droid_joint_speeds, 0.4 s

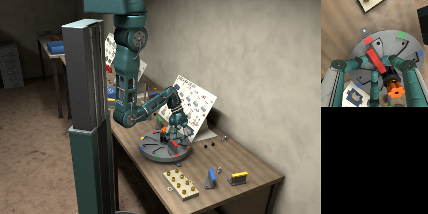R joints -53 -11 117 -35 -96 -114, 264 153 113, -8 -2 -100, -93 36 7, 37, tips 0 -27 152, 23 13 153, -23 13 153. Torso joints 816. Base. Camera 414 -1087 878, -17 89 -42, 98 20 3

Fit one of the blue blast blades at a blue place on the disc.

[0.73, 0.25, 0.10, 0.08, -0.39, -0.11, 0.75, 0.000, 0.000, 0.000, 0.000, 0.000, 0.000, 0.000, 0.000, 0.000, 0.000, 0.000, 0.000, 0.000]
